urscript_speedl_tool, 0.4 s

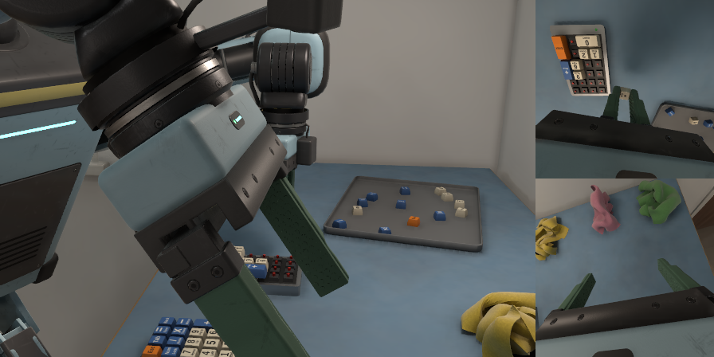R 26 153 261, 56 83 -9, -15 -1 -99, 110. L 24 292 813, 0 100 0, 34 0 94, 18. Base. Camera 363, 0 28 96, 100 -1 0

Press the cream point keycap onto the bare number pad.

speedl(in_tool([0.000, 0.000, 0.000, 0.00, 0.00, 0.00]), a=5) # right
rq_move(0) # right
speedl(in_tool([0.070, -0.154, 0.014, -0.01, 0.01, 1.91]), a=5) # left
rq_move(228) # left
set_base([0.000, 0.000, 0.000])
